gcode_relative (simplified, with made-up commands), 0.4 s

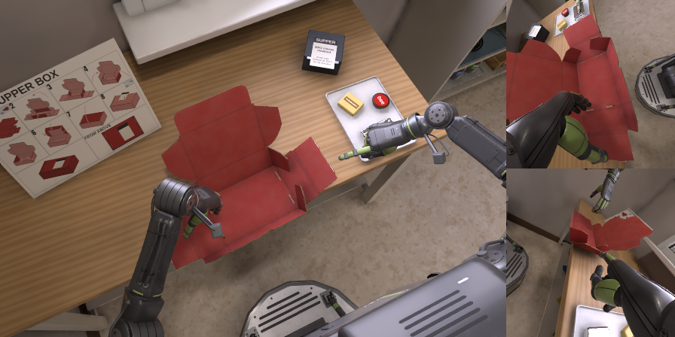R 423 -335 858, 5 13 -99, 33 94 14, 0, tips 29 83 80, 27 143 97, 6 40 64, -10 38 59, -13 28 93. L 431 167 916, -15 34 -93, -39 84 37, 88, tips 15 5 124, 21 -99 125, 4 -99 125, -13 -99 121, -28 -99 105. Base. Camera 148 166 1885, 34 -17 -92, -42 -91 1

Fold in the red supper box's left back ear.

T1 G91 G1 X-0.2 Y0.4 Z0.2 A0.0 B0.0 C0.0 S0.4
T2 G91 G1 X-7.1 Y52.2 Z2.5 A0.6 B0.0 C1.4 S88.5
